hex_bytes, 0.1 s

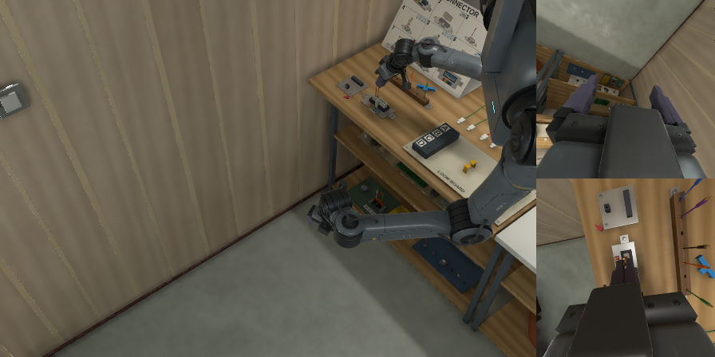R 329 1383 1594, -24 91 35, 82 0 58, 5. L 93 1360 946, -6 95 29, -84 -21 50, 94. Base. Camera 1496, -4 76 64, 100 6 0

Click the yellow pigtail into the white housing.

7EE80A80B8157F582BFFF800800800800800800000800800800
